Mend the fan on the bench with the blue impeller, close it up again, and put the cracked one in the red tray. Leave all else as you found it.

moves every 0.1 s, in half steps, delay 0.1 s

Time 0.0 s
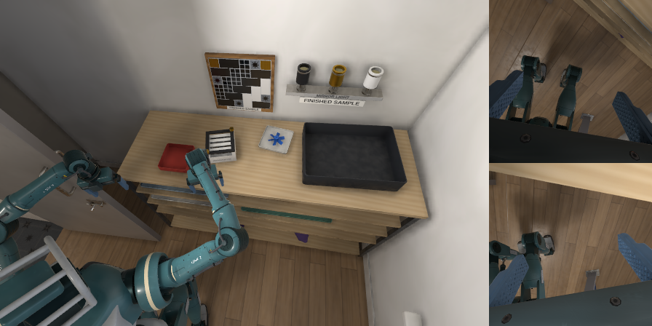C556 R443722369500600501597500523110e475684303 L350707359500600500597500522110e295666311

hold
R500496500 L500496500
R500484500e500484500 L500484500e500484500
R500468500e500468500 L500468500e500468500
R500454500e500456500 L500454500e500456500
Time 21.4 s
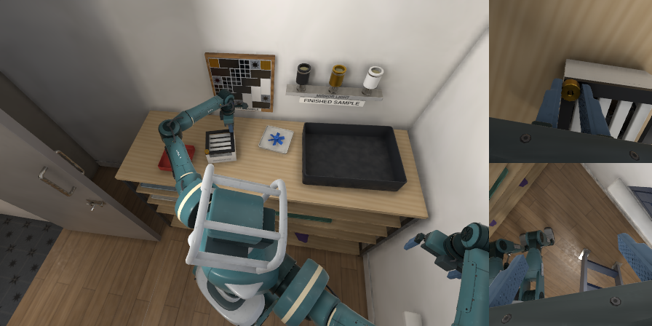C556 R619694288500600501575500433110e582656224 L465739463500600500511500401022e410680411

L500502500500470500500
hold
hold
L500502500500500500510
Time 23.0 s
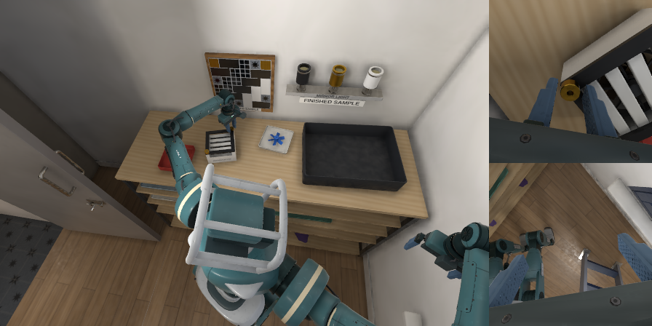C556 R619694288500600501575500433110e582656224 L465739463500600500423500436032e410680411

L500500500498624500500e502498500
L500500500498624500500
L500500502500624500500
L498502500500624500500
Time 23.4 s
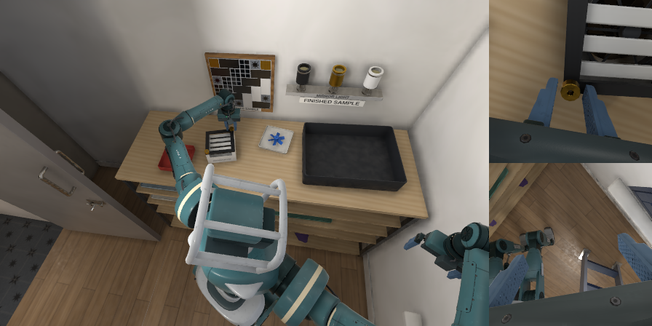C556 R619694288500600501575500433110e582656224 L465739463500600499402500519032e410680412

L500500500500624500500
L502500500500624498500e500498500
L500500500500624500500
L500500500500624500500
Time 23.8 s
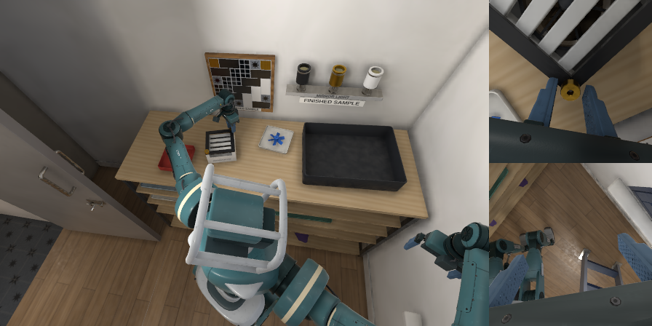C556 R619694288500600501575500433110e582656224 L465739463500600500453500588032e410681412

L500500500500624500500
L500500500500624500500
L500500500500624500500e500498500
L500500500498624500500
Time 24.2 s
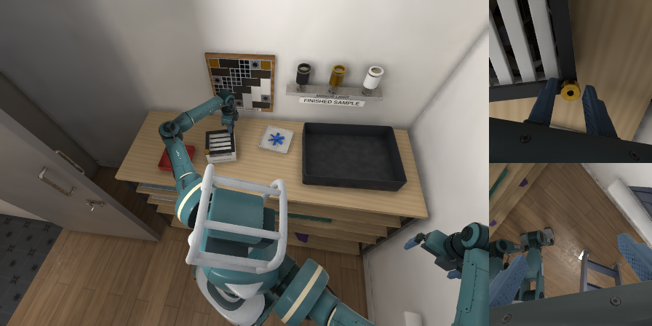C556 R619694288500600501575500433110e582656224 L465739463500600500538500592032e410682412

L500500500498624500500
L500500500500626500500
L500500500500624500500
L500500500500624500500e498498498
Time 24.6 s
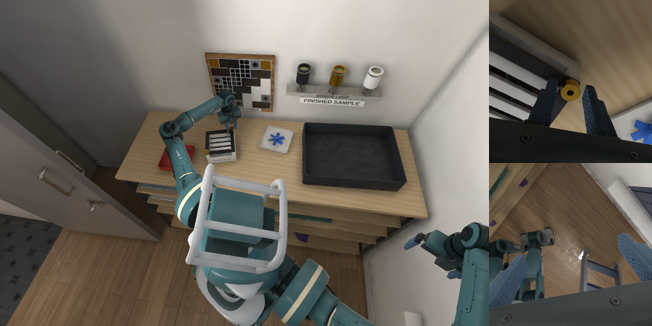C556 R619694288500600501575500433110e582656224 L465739463500600500596500528032e410683412

L500500500500624500500
L500500500500598500468
L500500500500550500500
L500500500500514500500
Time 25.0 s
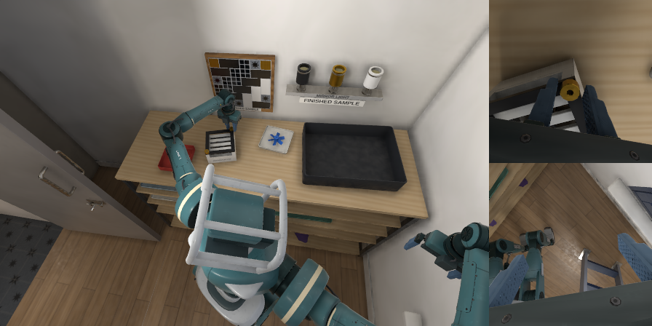C556 R619694288500600501575500433110e582656224 L465739463500600500586500449028e410683412

hold
hold
hold
L500500500500474500500
L500500500500426500500
